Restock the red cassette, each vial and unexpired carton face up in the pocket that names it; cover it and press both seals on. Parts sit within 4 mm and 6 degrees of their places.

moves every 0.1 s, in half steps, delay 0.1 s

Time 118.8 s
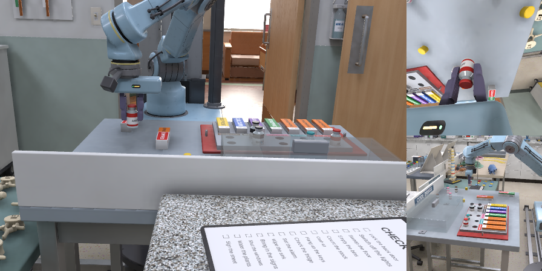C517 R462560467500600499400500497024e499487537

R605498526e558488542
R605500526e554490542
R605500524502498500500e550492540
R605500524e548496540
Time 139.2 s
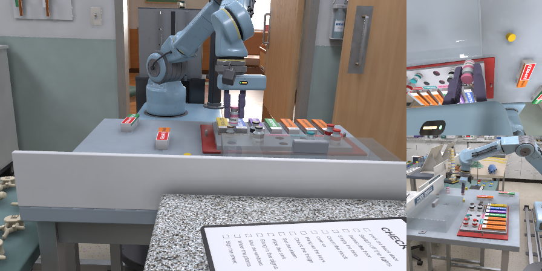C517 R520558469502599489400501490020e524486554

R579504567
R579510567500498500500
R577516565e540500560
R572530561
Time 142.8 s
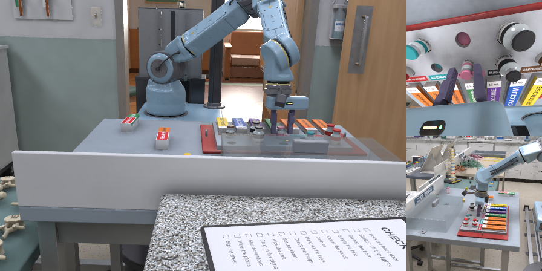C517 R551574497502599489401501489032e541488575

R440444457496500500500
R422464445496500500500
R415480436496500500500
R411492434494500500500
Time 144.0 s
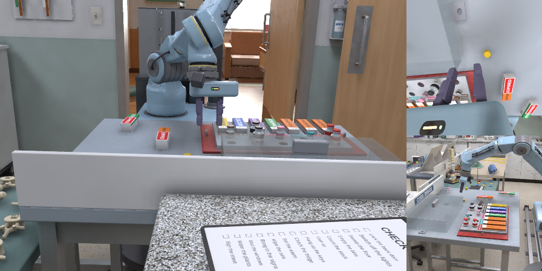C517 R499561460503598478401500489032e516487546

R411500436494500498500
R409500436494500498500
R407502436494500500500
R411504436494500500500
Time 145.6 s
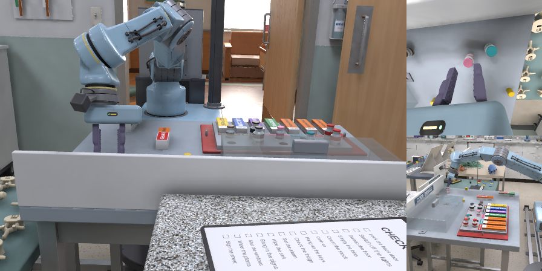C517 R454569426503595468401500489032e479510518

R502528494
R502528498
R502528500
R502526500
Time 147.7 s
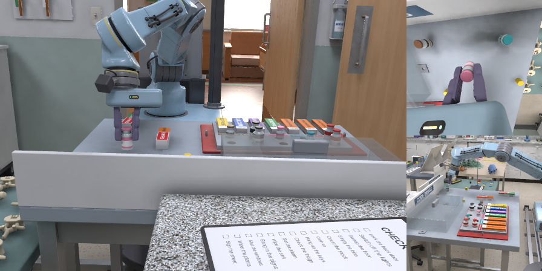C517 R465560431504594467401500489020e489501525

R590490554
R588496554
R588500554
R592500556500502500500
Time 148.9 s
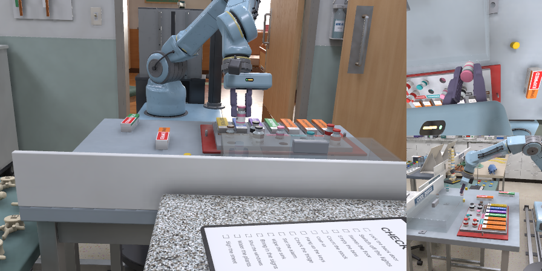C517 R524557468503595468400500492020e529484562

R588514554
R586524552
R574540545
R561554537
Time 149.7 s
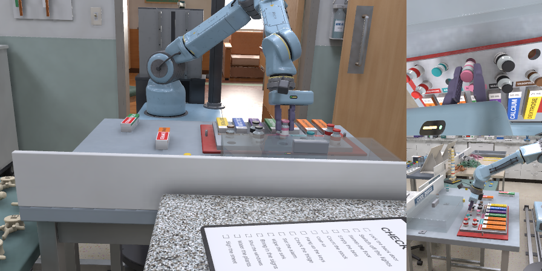C517 R551571485503595469400501493020e544491576

hold
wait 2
R498502500
R498506500
R500510500
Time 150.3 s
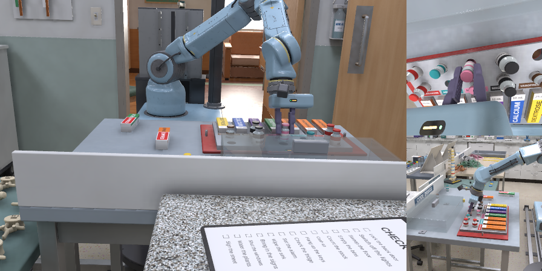C517 R552572485503595469400501494020e544491575

R500510500
R500510500
R500510500
R500512500
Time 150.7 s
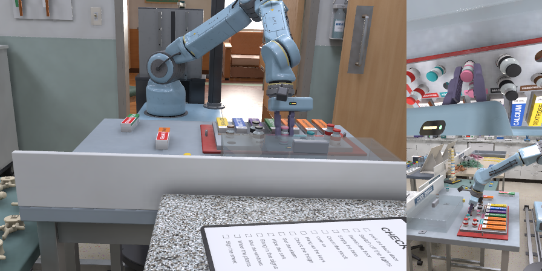C517 R551574485503595469400501494020e544492575

R500512502
R500510502498500500500
R500508500
R500506500
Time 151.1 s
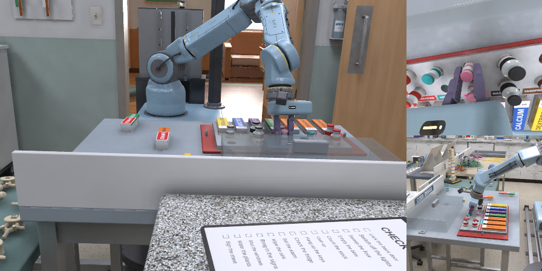C517 R551577485503595468400501494020e545493574

hold
hold
R500500500500500500512
hold
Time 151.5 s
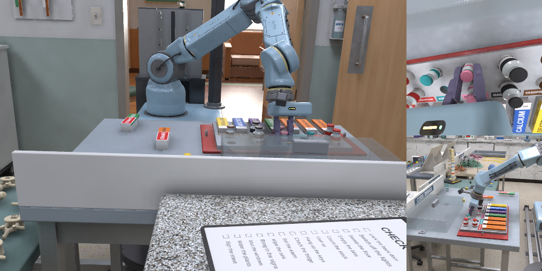C517 R551577485503595468400501494020e545493574

hold
hold
hold
R498498500
R498484500
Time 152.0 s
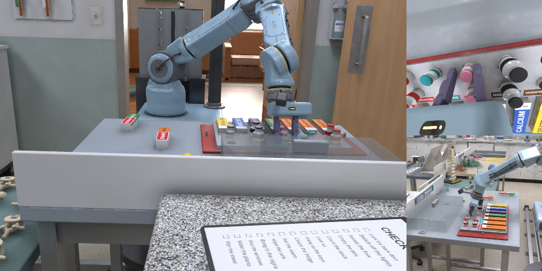C517 R551577485503595468400501494032e545493574

R498464500
R488448494
R467436481
R441442466
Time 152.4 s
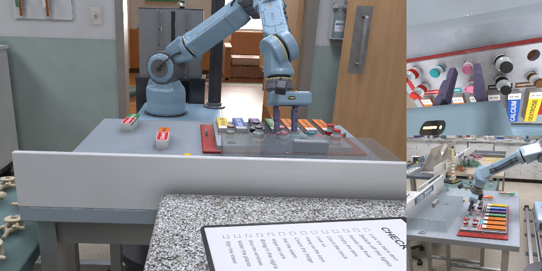C517 R549569484503595468400501493032e543490576

R422462455498500500500
R410480448
R406490448498500502500
R406496448
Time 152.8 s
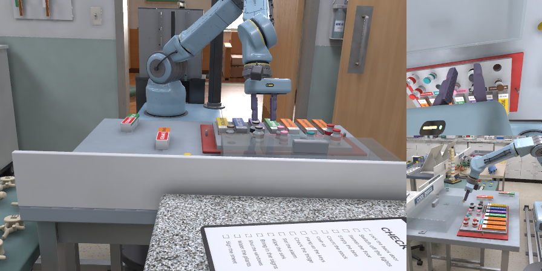C517 R532561474503594467400501494032e535485569

R406500446496500500500
R408500448
R404498448
R406500446498500500500
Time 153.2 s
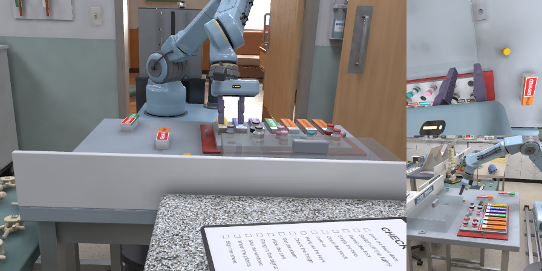C517 R511561462503594465400500494032e525485557

R408500448496502500500
R408500448
R408500448498500500500
R404500446496500500500
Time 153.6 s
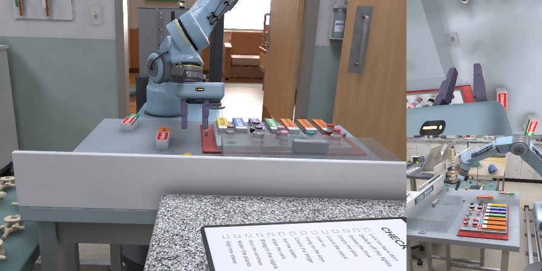C517 R491561451502593463400500494032e514487545

R406500448
R408500448496500500500
R408500448
R406502446
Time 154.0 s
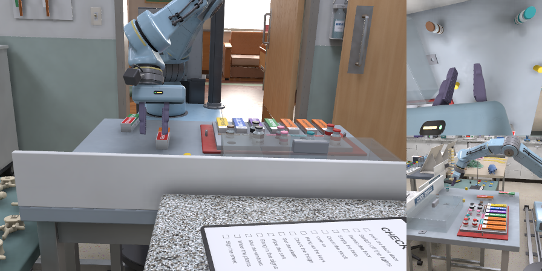C517 R471560439502592461400500494032e500492534

R406504446498500500500
R408510448496502500500
R412516452
R432524461496500500500
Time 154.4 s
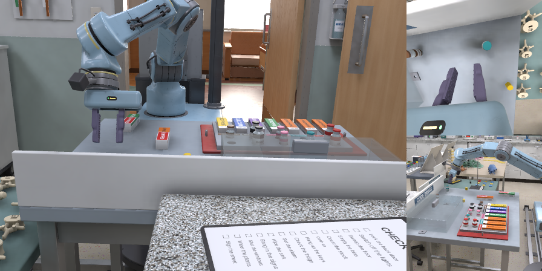C517 R450562428502591459400500495032e483501523

R455532474
R479526487
hold
hold
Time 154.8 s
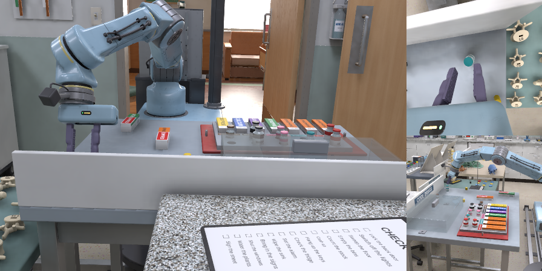C517 R442567422502591458400500495032e473510518

hold
hold
R500508494
R502518488
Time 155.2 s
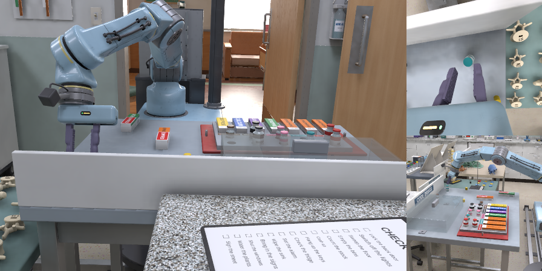C517 R442567422502591458400500495032e473510518

R502526488
R502528490
R502530494
R502530498
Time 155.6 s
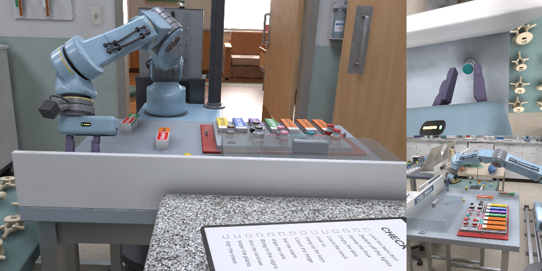C517 R442573420502591458400500495032e472514516

R502526500
R502522502
hold
R500504500
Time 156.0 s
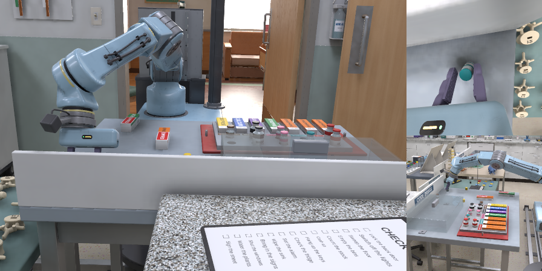C517 R442578420502591458400500495032e473517515

hold
hold
R500500500500500500486
hold
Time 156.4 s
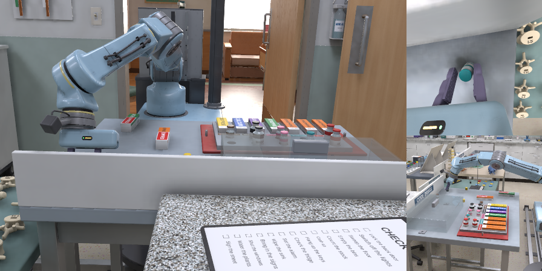C517 R442578420502591458400500495032e473517515

hold
hold
R502496500
R502476500
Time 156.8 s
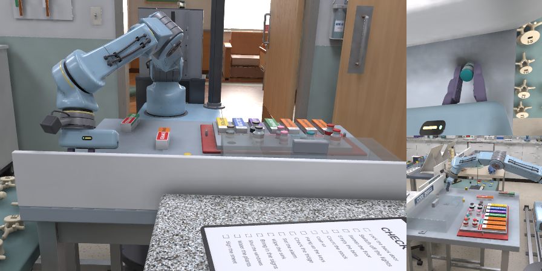C517 R442578420502591458400500495020e473517515

R504452502
R518428511
R537420522
R561428537
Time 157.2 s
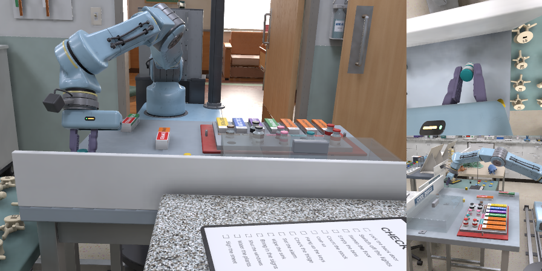C517 R445567422502591458400500495020e474512517

R578450547
R592468554
R594482558
R594492558
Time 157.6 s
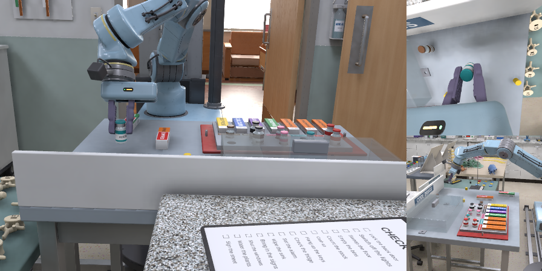C517 R462557432502591458400500495020e489497526

R596498558502502500500
R596500558
R596500558
R594500558e568478559
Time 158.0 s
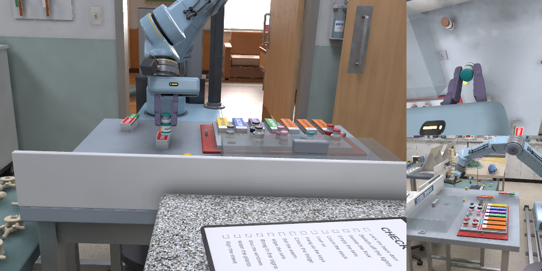C517 R483556445502591458400500496020e505488539

R592500556
R594500556
R594500556
R594500556
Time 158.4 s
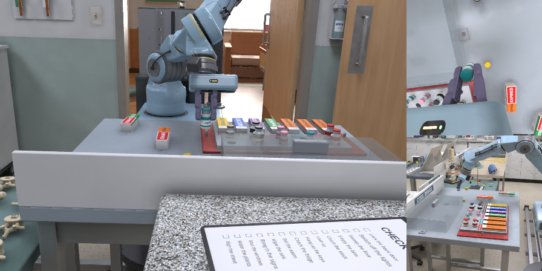C517 R504557458502591458400500496020e519484552

R594500558500502500500
R596502558
R594502556
R594500556
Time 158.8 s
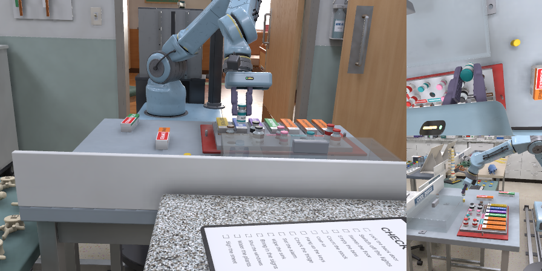C517 R525557470502591458400501497020e530482566

R594500558
R596502558
R594504556
R592510554
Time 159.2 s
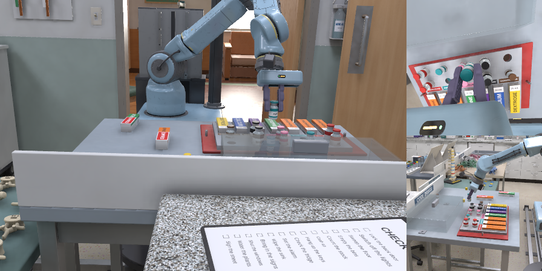C517 R545557483502591459400501497020e539484580

R592522554
R580540549
R568554543500502498500
R541556526
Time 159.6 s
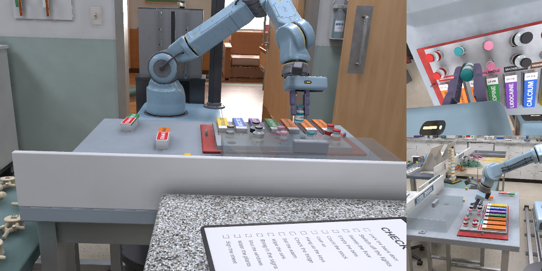C517 R564563495502591459400501497020e548489590

R518548511500500500500
R504528502
R500510500
hold
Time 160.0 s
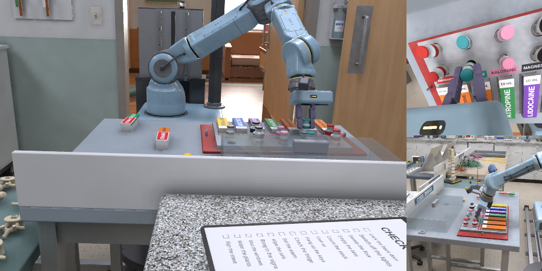C517 R568572497502591459400501498020e552495592

hold
hold
R500502500
R500504498
R500508500
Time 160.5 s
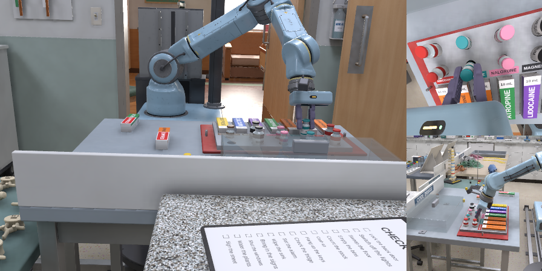C517 R568572497502591459400501498020e552495592

R500510500
R500512500
R500512500
R500510500
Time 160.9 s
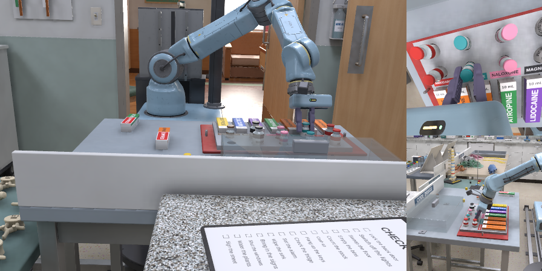C517 R568574497502591459400501498020e552496591

R500510500
R500510500
R500510500
hold
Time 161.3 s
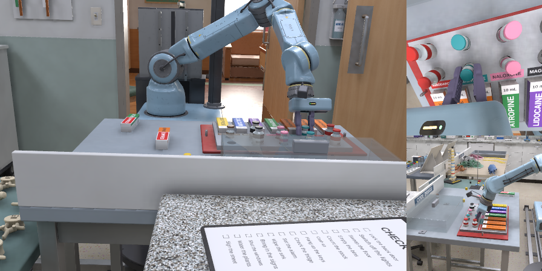C517 R568577497502591459400501498020e553497591

hold
R500502500500500500512
hold
hold
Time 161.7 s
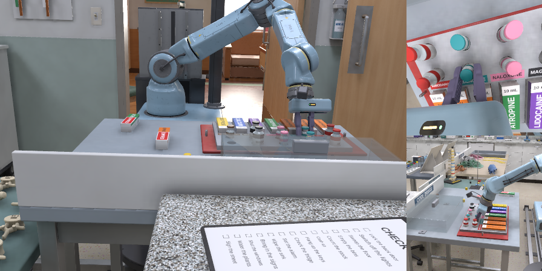C517 R568577497502591459400501498023e553497591

hold
R500498500
R498496500
R496492500
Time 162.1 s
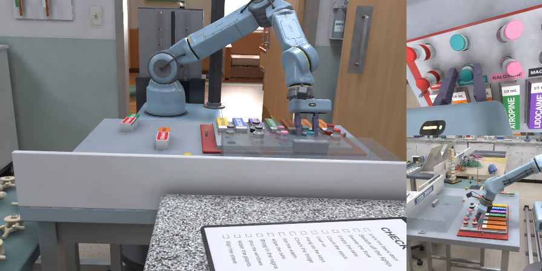C517 R568577497502591459400501498032e553497591

R498478500
R498458498
R485440483498498500500
R467438467500494500500
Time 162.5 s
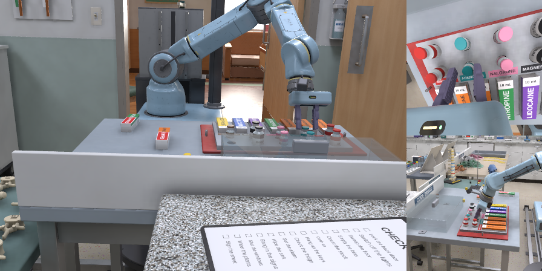C517 R567570496502591458400501497032e552494592

R448452448500490500500
R437472433500488500500
R431486427500488500500
R427492425500488500500
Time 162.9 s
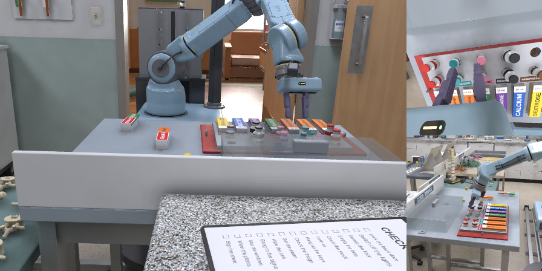C517 R555561484505591458401501490032e544488583

R427496427500488500500
R429498427500488500500
R427500425500488500500
R429500427500488500500
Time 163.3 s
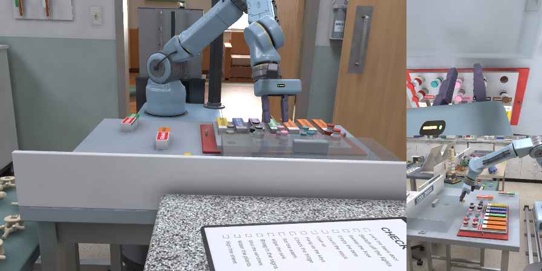C517 R539561468509591459402501481032e535486567

R427500425500486500500
R427500425500486500500
R427500425500488500500
R429500427500488500500
